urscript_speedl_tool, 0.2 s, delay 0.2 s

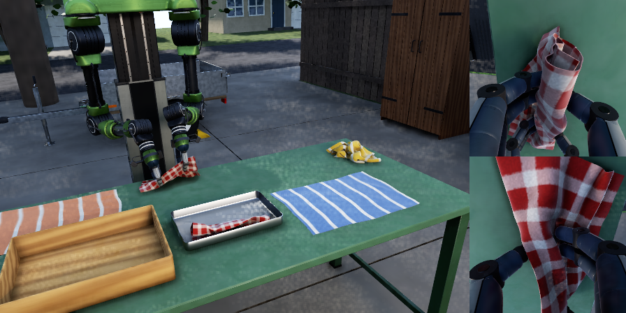R -346 652 1320, 15 98 8, -35 -2 93, 17, tips 0 -16 144, 12 17 146, -12 19 146. L -245 612 1364, -1 100 2, 38 2 -92, 0, tips 0 7 143, 12 -8 145, -12 -10 146. Base. Camera 673, -2 39 92, 100 5 0

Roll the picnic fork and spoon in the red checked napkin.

speedl(in_tool([-0.004, -0.003, -0.020, 0.00, 0.00, 0.00]), a=5) # right
rq_move(233) # right
set_thumb([0.000, 0.000, 0.000]) # right
set_index([0.000, -0.006, -0.004]) # right
set_middle([0.000, -0.008, 0.002]) # right
speedl(in_tool([0.000, 0.000, 0.000, 0.00, 0.00, 0.00]), a=5) # left
rq_move(254) # left
set_thumb([0.000, 0.000, 0.000]) # left
set_index([0.000, 0.000, 0.000]) # left
set_middle([0.000, 0.000, 0.000]) # left
set_base([0.000, 0.000, 0.00])
